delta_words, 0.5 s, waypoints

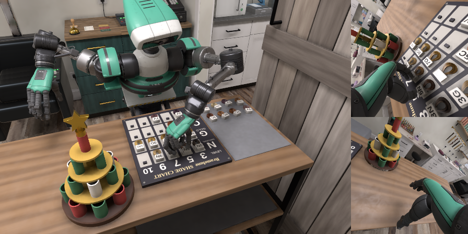R -437 479 708, 0 100 -1, -4 -1 -100, 96, tips 15 -12 123, 21 106 124, 4 106 125, -13 107 122, -28 104 102. L 16 592 614, 17 98 -13, 95 -13 29, 36, tips 15 -21 124, 24 -71 125, 7 -73 125, -9 -40 65, -21 -38 58. Base. Camera 1503, 0 60 80, 100 0 0

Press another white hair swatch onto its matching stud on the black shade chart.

R right 0 L down 26 tipaway 0 open 1t500500500i500497501m500500500r500500501l500499502 B500500500
